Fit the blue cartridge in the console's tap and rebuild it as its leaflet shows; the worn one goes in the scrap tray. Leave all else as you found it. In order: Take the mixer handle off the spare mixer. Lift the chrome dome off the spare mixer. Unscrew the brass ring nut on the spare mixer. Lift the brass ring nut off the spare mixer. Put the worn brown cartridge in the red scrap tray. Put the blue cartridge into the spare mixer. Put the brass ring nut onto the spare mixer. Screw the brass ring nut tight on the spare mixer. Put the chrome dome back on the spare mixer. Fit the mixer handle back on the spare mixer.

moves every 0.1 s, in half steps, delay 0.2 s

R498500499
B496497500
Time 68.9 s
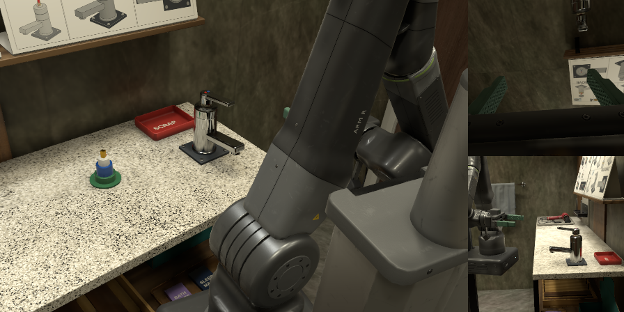C534 R545607458450507587413494451110e546515388

B487490500
B476481500
R504498497 B466473499
B459467499
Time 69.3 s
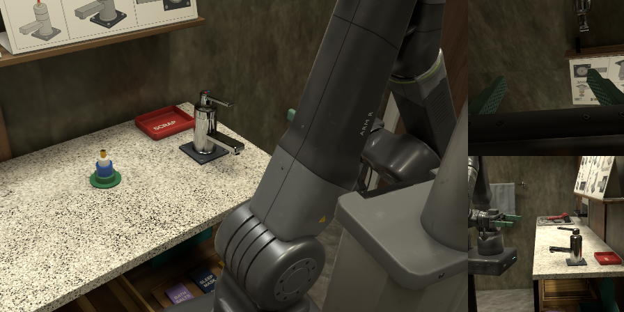C534 R551607455450507587413494451110e552515385

B457465500
B459466500
B464471499
B472478499
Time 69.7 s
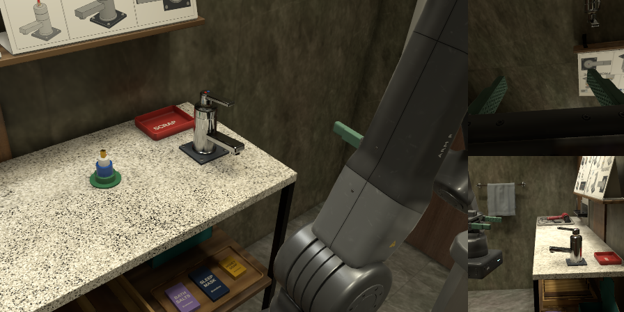C534 R573607445451507587413494451110e573515375

B484487500
hold
hold
hold
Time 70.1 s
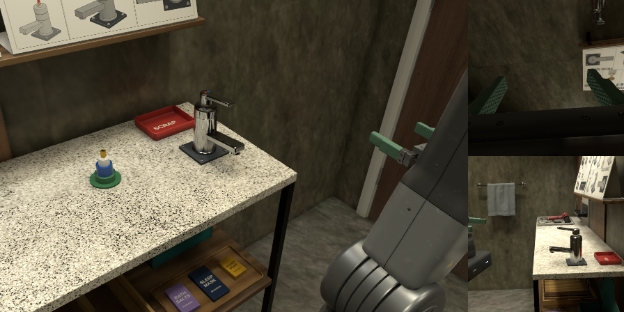C534 R583607440451507587413494451110e582515371

hold
hold
hold
hold
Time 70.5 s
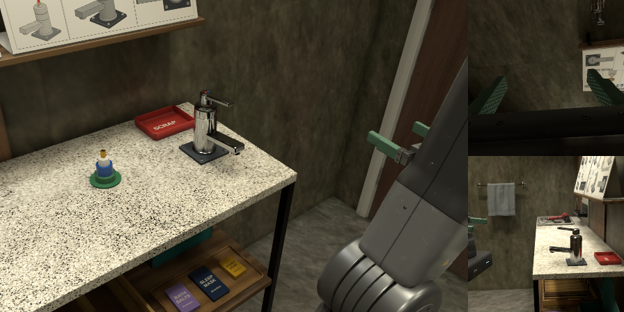C534 R582607440451507587413494451110e582515371

R498502499
R498510499e500510500
R497524501e498524499
R497536501e500538500
R498546499e507544504
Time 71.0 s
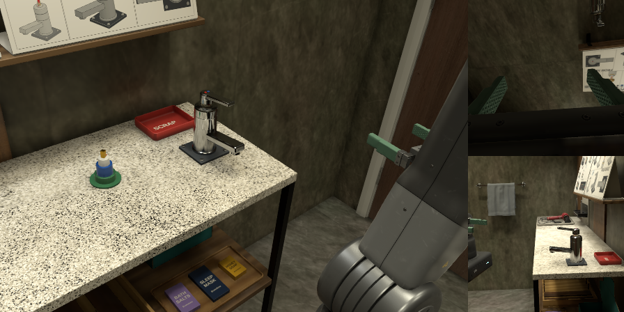C534 R582610440451507587413494451110e583518371

R498550499e511546506
R498548499e507544504
R498542499e500542500
R498538499e496540498
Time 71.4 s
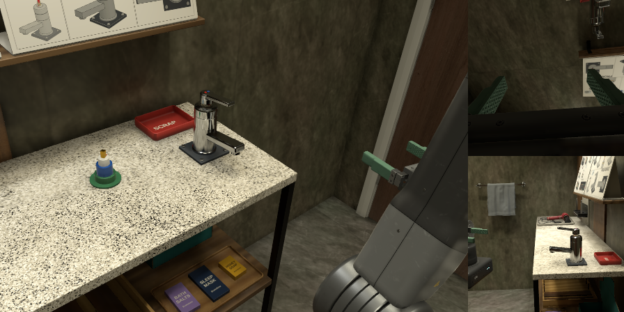C534 R582621440451507587413494451110e584528372

R497540501e500540500
R497540501e500540500
R498538499e498540499
R498536499e496538498
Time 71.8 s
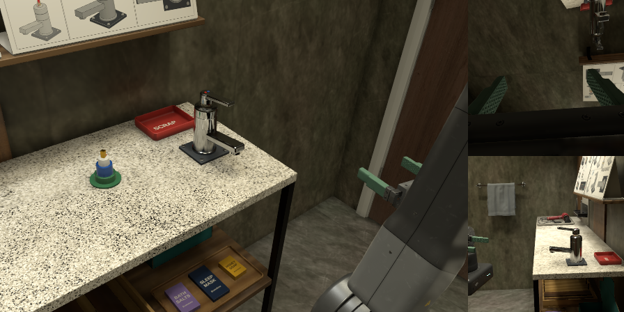C534 R582630441451507587413494451110e584537372

R498538499e498538499
R497536501e495538497
R497526501e485534490
R498510499e487518491
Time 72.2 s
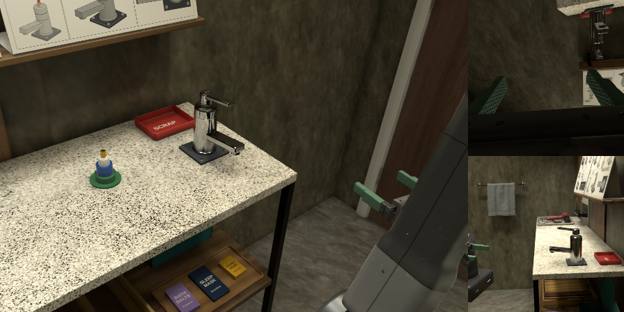C534 R582638440451507587413494451110e584545372

hold
hold
hold
hold
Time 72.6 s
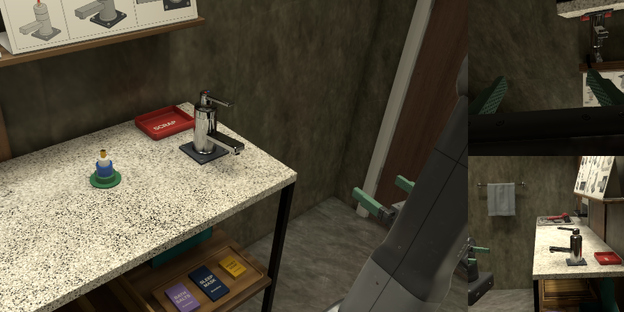C534 R582639440451507587413494451110e582547370

R486490506501488489460
R473478513502476479460
R464472517503468472460
R461470518505464469500
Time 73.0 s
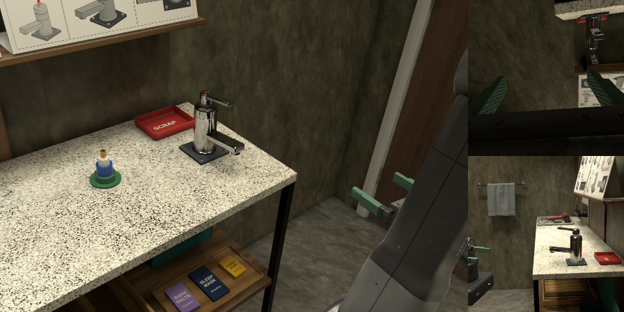C534 R580637442444510582418501443110e578546370

R460468520507460465500
R459468521511456463477
R458470523513452459500
R457472525515448458500
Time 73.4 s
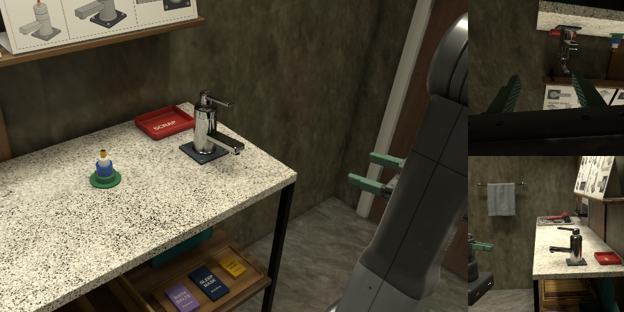C534 R571630446426523563442524422066e569544368

R455474528518446457500
R456476531521444457500
R456476536523442456500
R456478540526440455500
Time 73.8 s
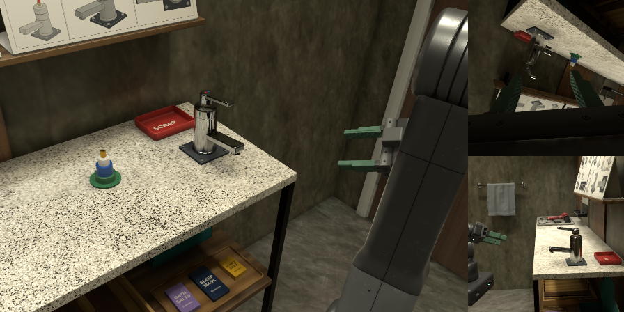C534 R562624452416543534489547413066e565544370

R453480545530440457500
R450482551531440458500
R447484553532440461500
R441484555534440461500
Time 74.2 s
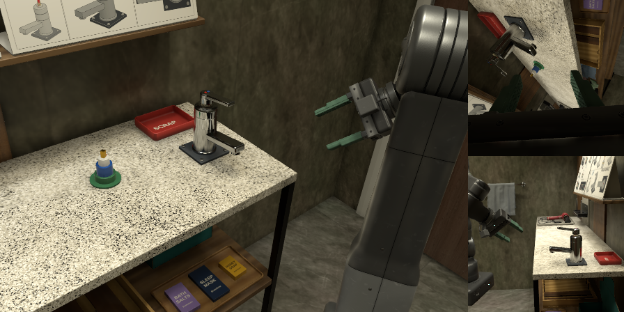C534 R552620462425566508545559433066e562545377

R435484558536440462500
R431484558537442465500
R425484555536444467500
R420482553537446470500
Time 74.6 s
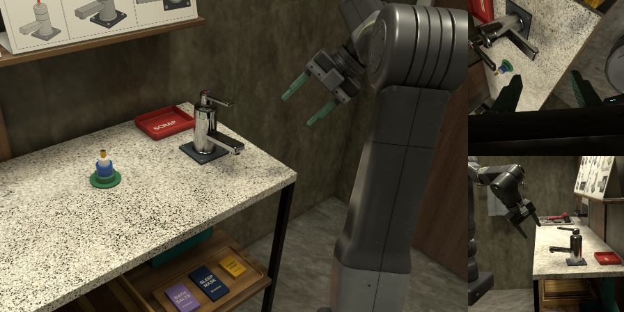C534 R538617475446584498582553479066e555547386

R417482549537448472500
R416484544536452474500
R415484536533456477500
R415482532531458480500
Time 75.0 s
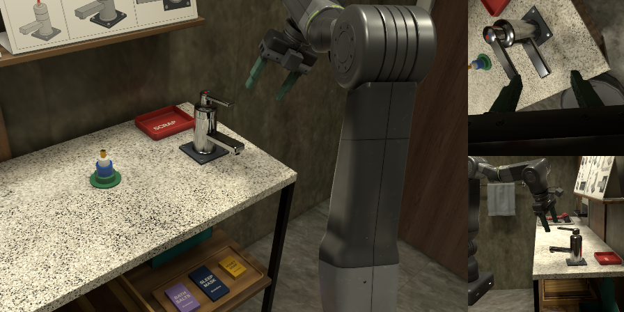C534 R520613487466594505591532527066e546550391

R419484525530462482500
R424486516529468484500
R434488510525472486500
R444490507519478490500
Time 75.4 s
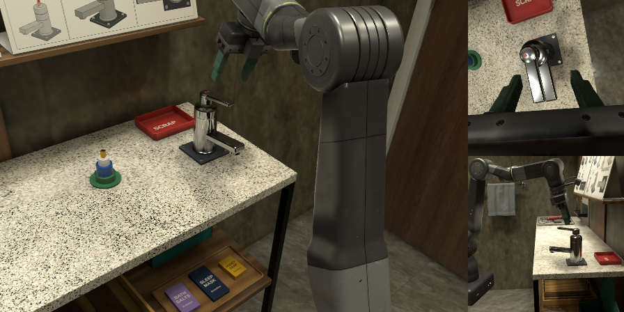C534 R501610493476595518581509557066e538551392

R467494503512488495500
hold
hold
R503498499
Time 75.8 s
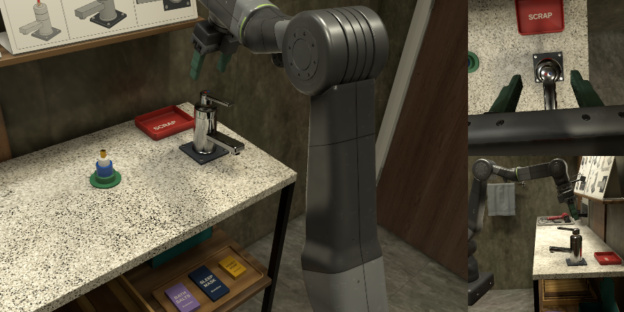C534 R493609494479595525575499566066e535551391

R501502498498500499484
R502526501492500494500
R501548503487500491500
R500558504489500492500
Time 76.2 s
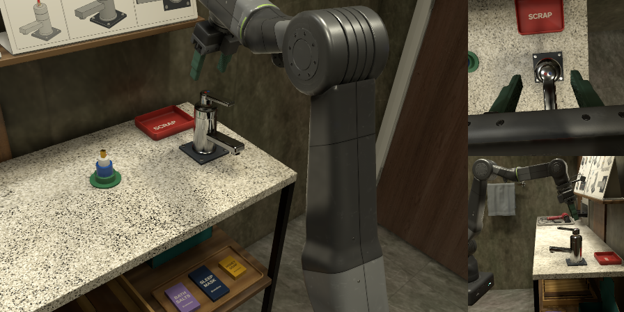C534 R494611494481596522575500566062e534552393

R502554501
R502542496498500499500
R502528496
R501516498
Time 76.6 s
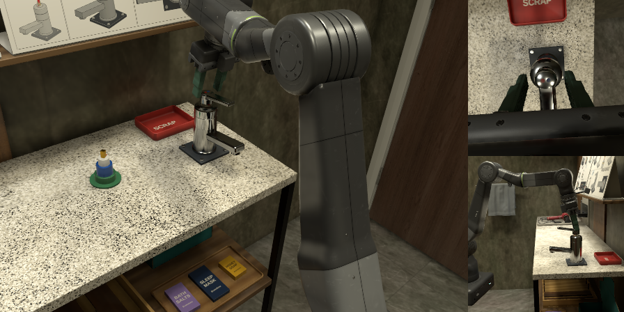C534 R494623495485597517575500566050e531555397

hold
hold
hold
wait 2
R502496496
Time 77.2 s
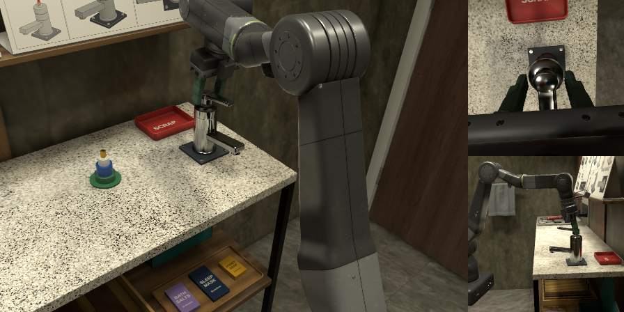C534 R494625495485597517575501566050e531555397

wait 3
R499498497500500500460
R499498497500500500460
R501498498500500500460
hold
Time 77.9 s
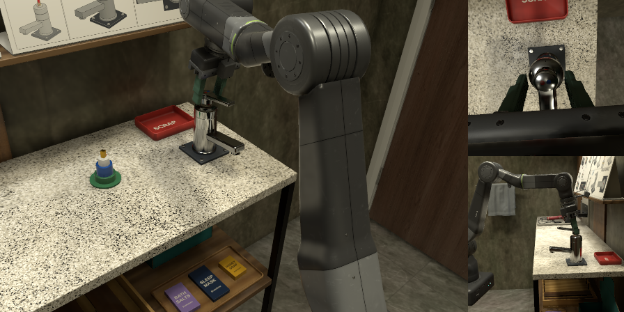C534 R494625494485597517575501566050e531555397

R501498498500500500460
R501498498500500500490
R501498498500500500490
R501498498500500500490
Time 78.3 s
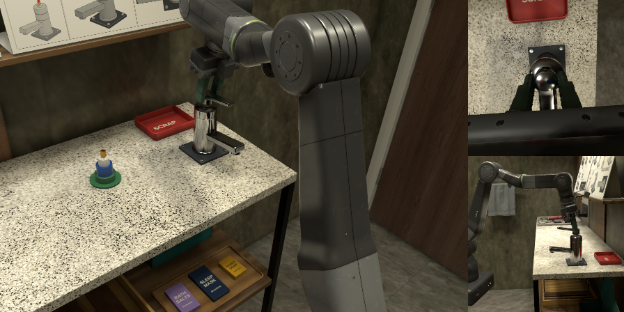C534 R494625494485597517575501566031e531555397

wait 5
R501486498
R501474498
R501464498
R501468498
R501478498
hold
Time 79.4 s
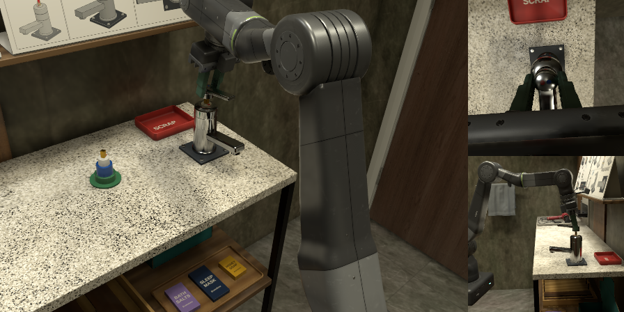C534 R494619494485597517575501566031e532554397

hold
hold
R489488478505500503500
R476482456510500507500
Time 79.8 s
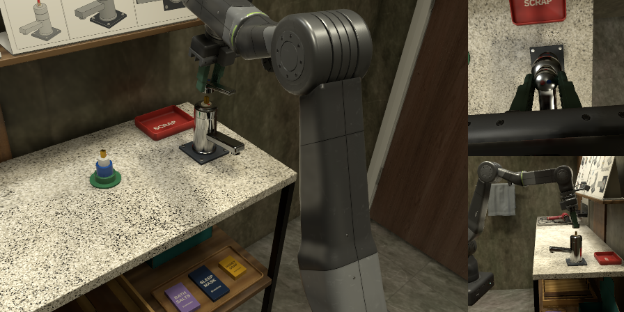C534 R494618494485597517575501566031e532554396

R462500430514502512500
R454532417516502513500
R453558414516500513500
R458574421514500512500
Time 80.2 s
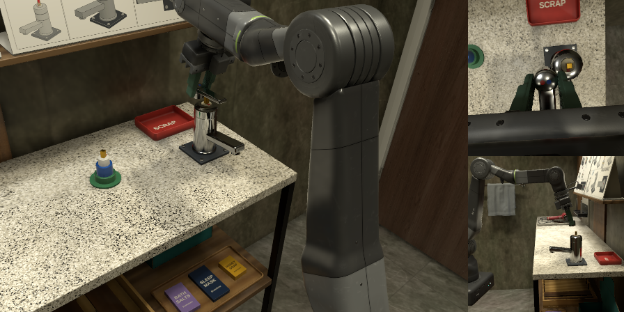C534 R486619481478594526576500565031e536548382

R461584425513500514500
R461584427512500511500
R463582428512500511500
R467580435510500510500
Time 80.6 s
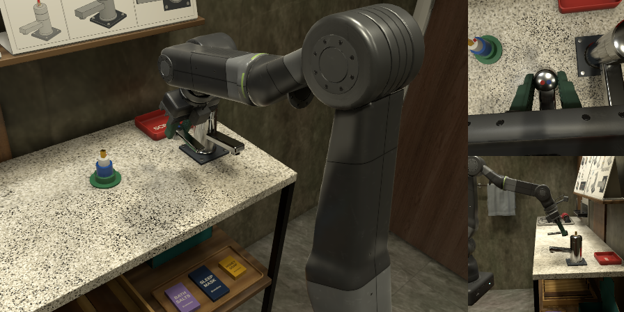C534 R477637464469588536576500565031e538545372

R477570454508500506500
R486560475504500505500
R497548489
R502534496
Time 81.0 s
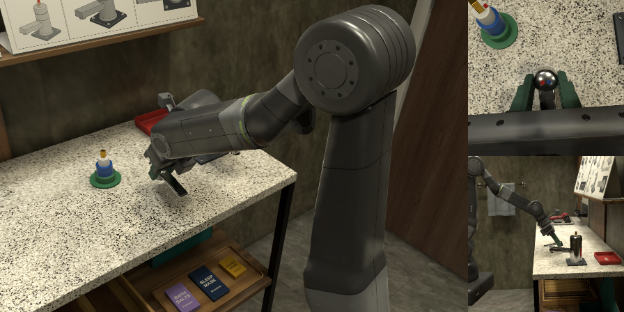C534 R471653454465584541576500565031e534546372

R501516498
R500502500
hold
hold
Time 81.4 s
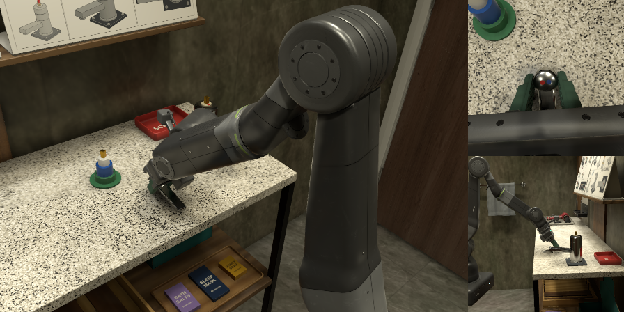C534 R471658454464584541576500565031e531547374

hold
R501498498500500500520
hold
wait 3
R502500501
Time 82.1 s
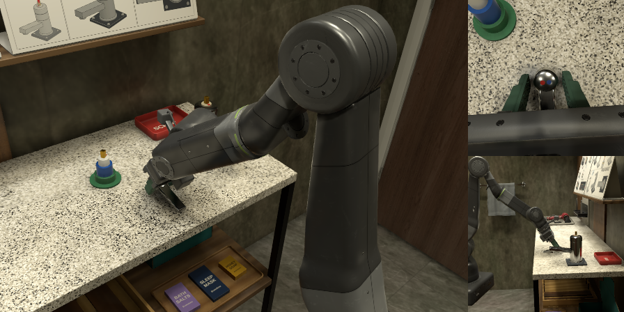C534 R471658453465584541576500565051e531547374

hold
hold
hold
R502468501500500500523
R505436507500502500500
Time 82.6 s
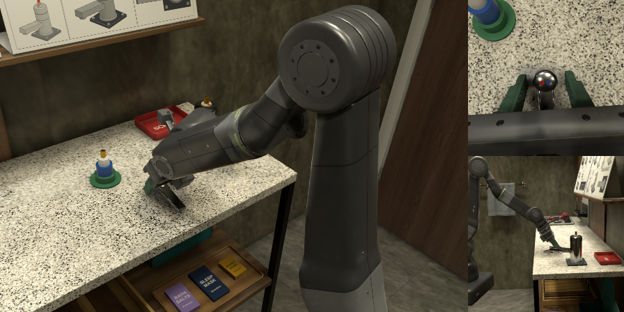C534 R471658454465584541576500565051e531547374

R519420528496506498500
R532416555494512494500
R539416571492514494500
R542416574492514494500
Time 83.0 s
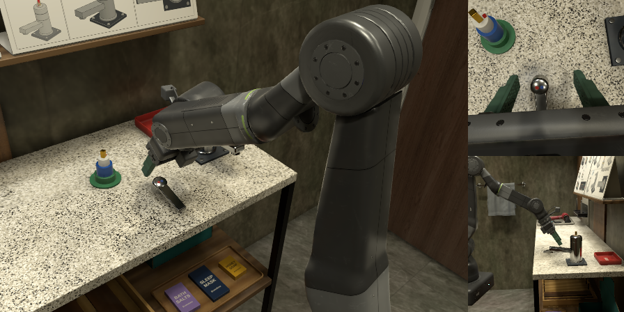C534 R475642460468585541579500561074e538545370

R543416577492516494500
R544420580490516493500
R548436584488518493500
R551456588489520494500
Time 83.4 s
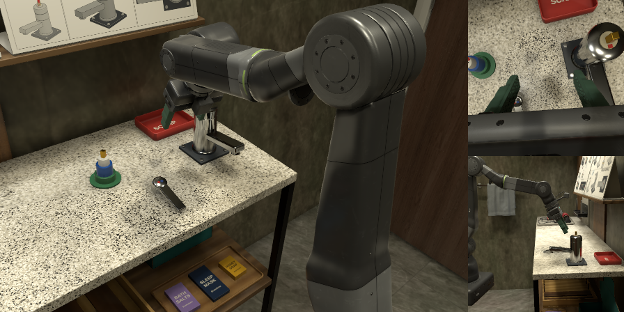C534 R484624477477590538585500552074e538546376

R544494575491518495500
R531528553493514496500
R515550526
R505556507501502498500
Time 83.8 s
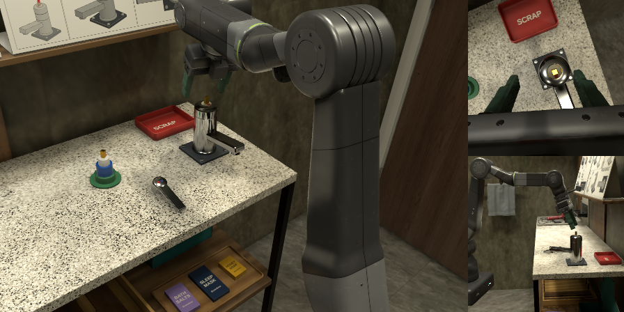C534 R493622494485593533591501540074e534551389

R503548499
R502534496
R502516496500500500500
hold
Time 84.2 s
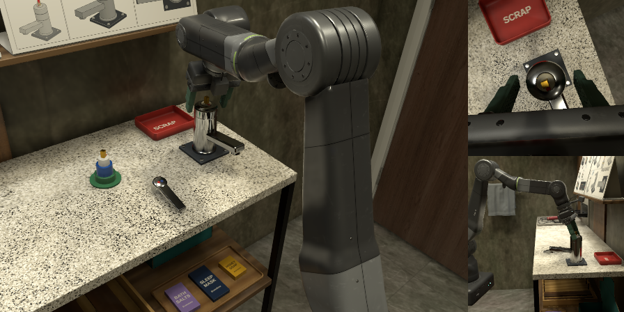C534 R494632495486593533592500540074e532552392

hold
R501498498500500500460
R501498498500500500460
R500498500500500500460
R500500500500500500460
R501500498500500500490
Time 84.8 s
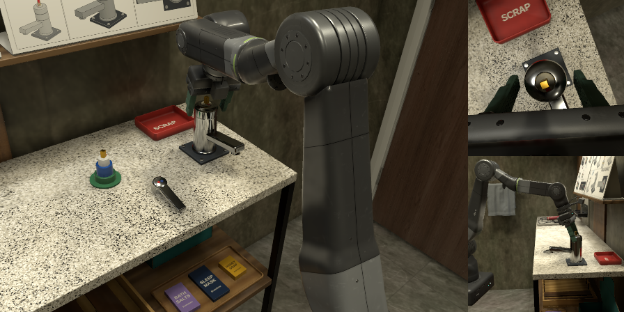C534 R494633495486593533592500540056e532552392

R501500498500500500490
R501500498500500500490
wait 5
R501486498
R501474498
R501464498
R501468498
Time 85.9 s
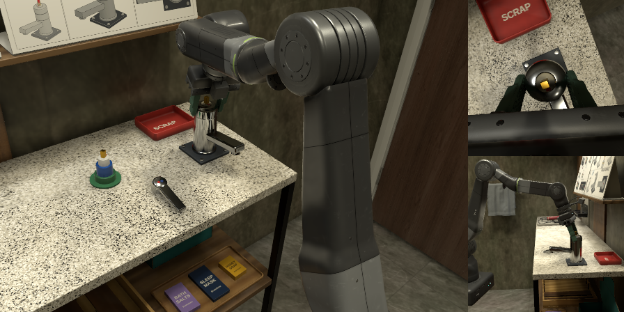C534 R493631495486593533592500540054e532552391

R501478498
hold
hold
hold
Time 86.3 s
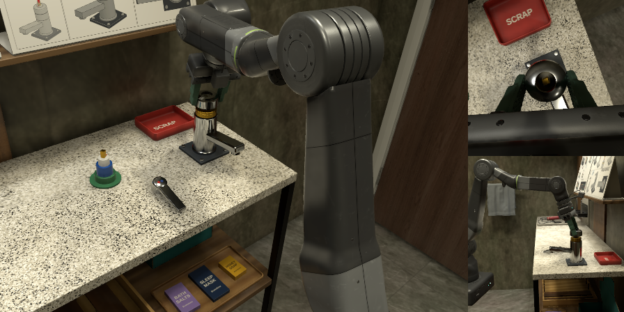C534 R494626495486593533592500540054e533551390

R501470498
R495444493
R472450472500494500500
R445478450500486500500
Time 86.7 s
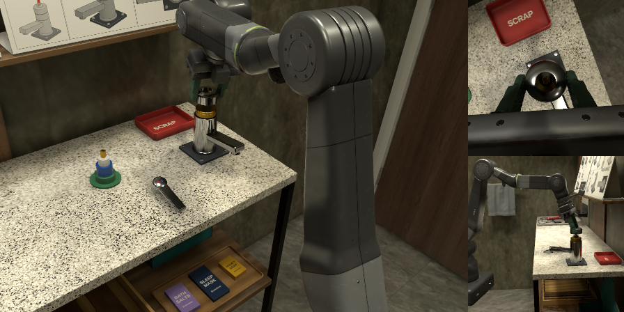C534 R493620494486593533592500540054e533551389

R427510437500482500500
R423540432500482500500
R442578447500486500500
R466604466501490503500
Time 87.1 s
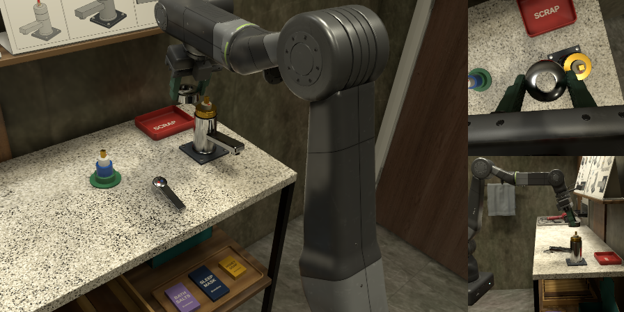C534 R479622482482593531586500550054e531549383

R479616480499492502500
R486612484
R492594489500498500500
R497572494502498501500
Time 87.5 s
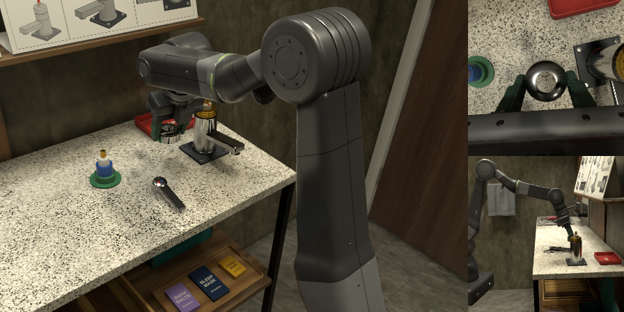C534 R472646476480593530583500555054e526552386

R500550496
R501532498
R501516498
hold
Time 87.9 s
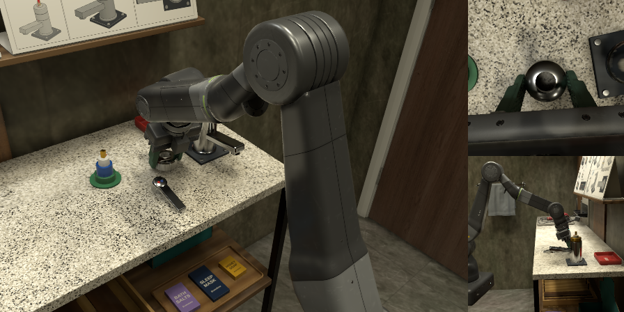C534 R472658476480593530583500556054e522554390

hold
R503498499
hold
hold
R501498498500500500519
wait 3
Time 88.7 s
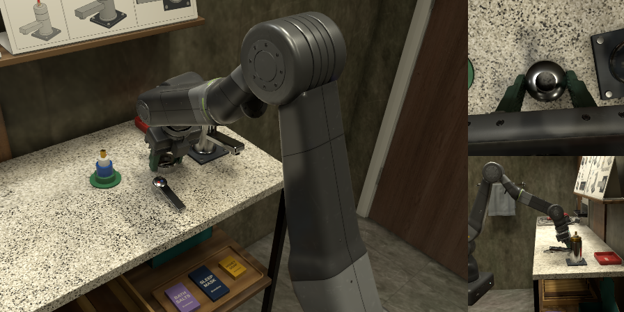C534 R472659476480593530583500556054e522554390

hold
hold
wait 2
R503468499500502500491
R505436503498510499500
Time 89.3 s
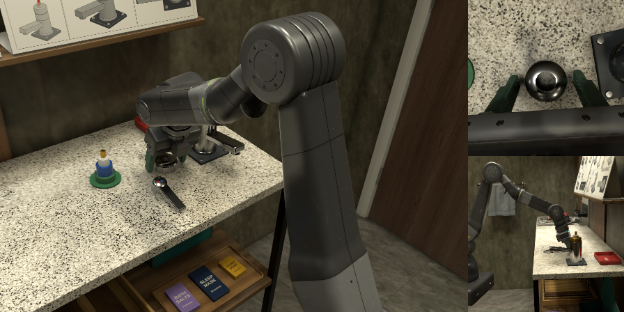C534 R472659476480593530583500556073e522554390

R517428511495536497500
R529436522490564497500
R534442525488580498500
R536442526486584497500
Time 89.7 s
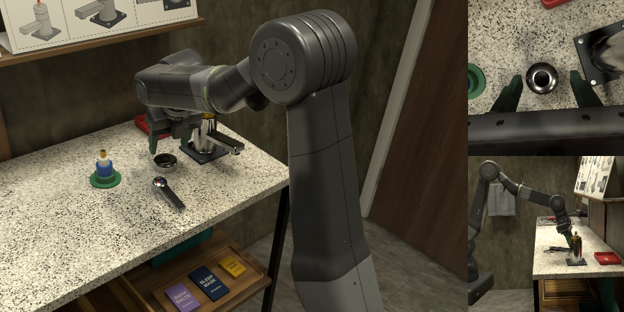C534 R475645478489595530595501532064e524553388

R536442526485584499500
R535444523486584501500
R532444521488584505500
R530446520489584508500
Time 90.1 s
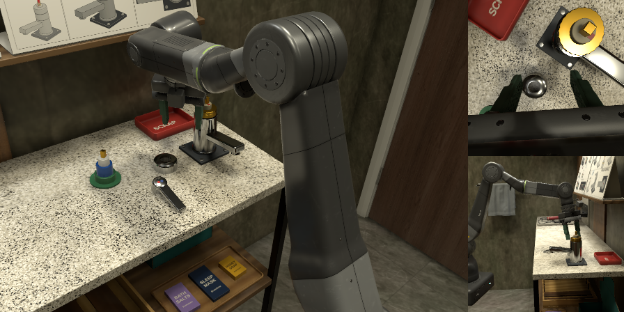C534 R483633484507598520595500468064e522556393

R530456520489584508500
R527468521490584510500
R525480522492582511500
R524490519493582512500
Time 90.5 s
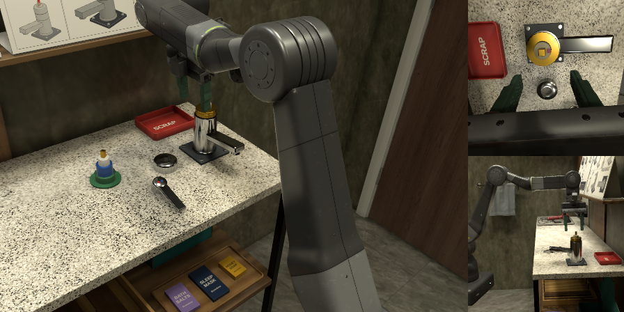C534 R489623489509599507556500417064e522559401

R522498518498578512500
R518508517499568511500
R510530510500544509500
R504550505500522504500
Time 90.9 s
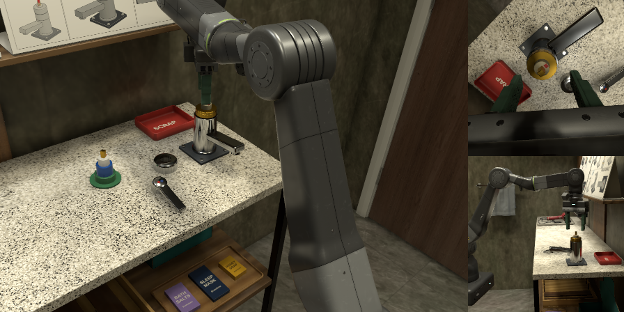C534 R493623493502600500501500400064e524562406

R503546499
R501534498
R501518498
hold
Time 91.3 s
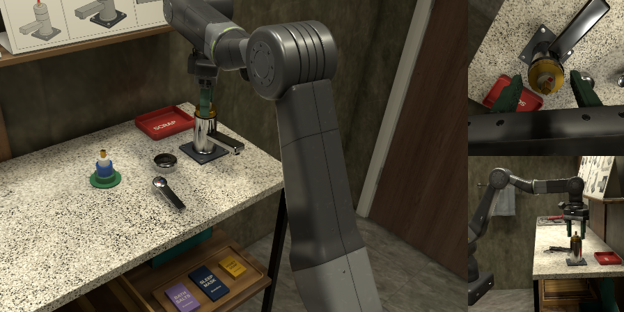C534 R494632494500600500492500400064e524562407

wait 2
R501498498500500500460
R501498498500500500460
R501498498500500500460
R501498498500500500460
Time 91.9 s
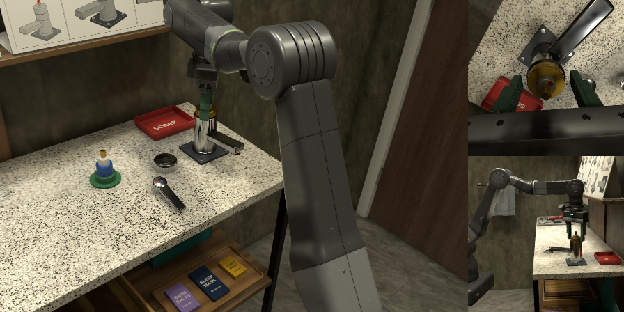C534 R494633494500600500492500400060e524562408

R501498498500500500490
R501498498500500500490
R501498498502474501490
R501498498502426501500
R501498498501394498500
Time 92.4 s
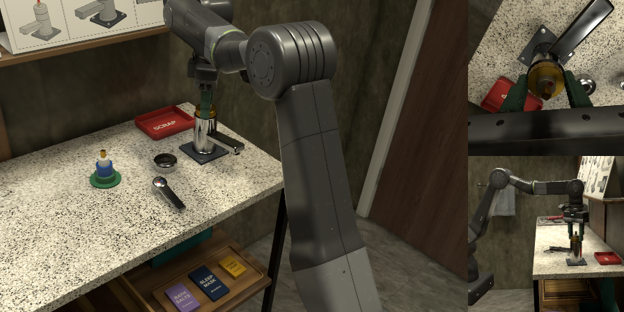C534 R494633494500600500494500400048e524562407

R501498498503384499500
R501498498502384501500
R499498497500384500500
R501498498500382500500
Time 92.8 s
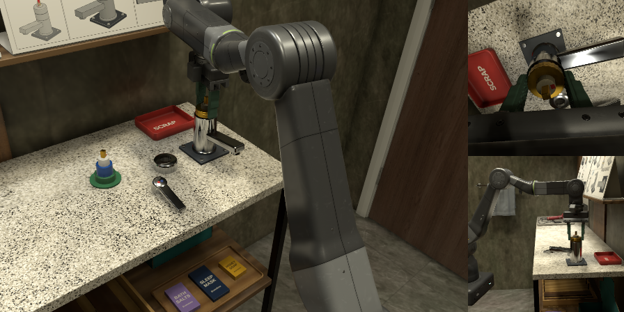C534 R494633494500600500567500426048e524562408

R501498498500382500500
R502498496500384500500
R502498496500384500500
R502498496500384500500
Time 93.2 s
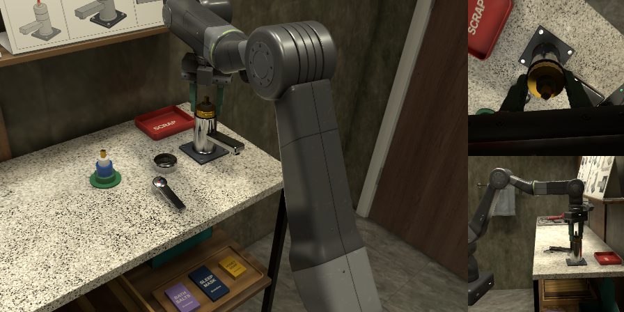C534 R494633494500600500600500505048e524562407

R502498496500384500500
R502498496500382500500
R502498496500382500500
R502498496500384500500
